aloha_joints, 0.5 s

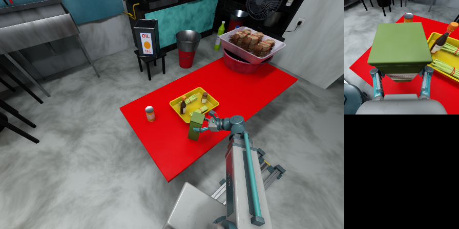R joints -14 76 29 7 61 -79 -100, 486 308 199, -13 85 -51, 99 15 0, 67. Torso joints 395. Base. Camera 18 207 925, 51 30 -81, 51 -86 0
[-0.241, 1.326, 0.029, 0.007, 1.064, -1.376, -1.739, 0.69, 0.395, 0.000, 0.000, 0.000]

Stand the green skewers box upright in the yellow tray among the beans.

[-0.272, 1.416, 0.065, 0.044, 1.060, -1.156, -1.506, 0.64, 0.395, 0.000, 0.000, 0.000]
